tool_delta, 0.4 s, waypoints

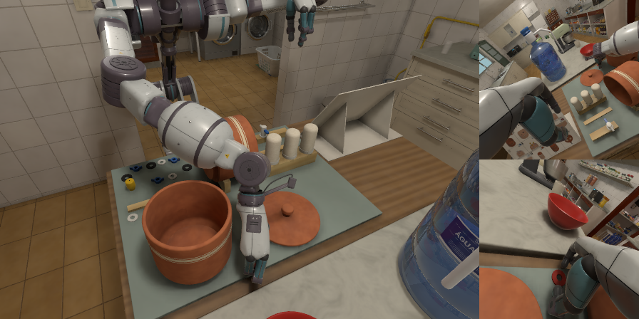R 53 643 352, 0 100 0, -7 0 -100, 28, tips 24 24 133, 24 92 135, 9 54 93. L 201 259 964, 0 100 0, -43 0 90, 21, tips 21 -30 153, 23 -86 155, 8 -55 93. Base. Camera 656, 1 64 77, 100 -2 0

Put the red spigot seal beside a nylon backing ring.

R500500501500500500498t500503500i501497500m500500500 L500500500t500501500i500500500m500500500 B500500500
